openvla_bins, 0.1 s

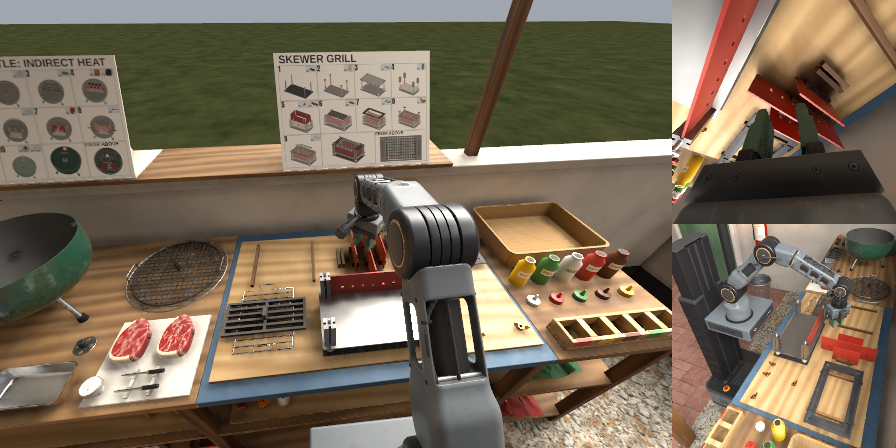R 84 54 797, 0 78 63, -81 -37 45, 30. Base. Camera 718, 0 -77 -63

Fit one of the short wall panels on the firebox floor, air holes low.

125 124 140 129 108 111 82 128 128 128
